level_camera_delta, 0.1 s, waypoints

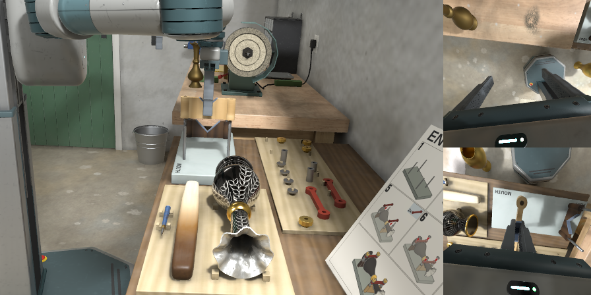R -22 267 1066, 0 100 0, -1 0 100, 10. L -240 159 1628, 0 100 0, 27 0 -96, 128. Base. Camera 1237, 2 33 94, 100 -5 0

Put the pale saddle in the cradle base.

R500505500500500500498 L500500500 B500500500
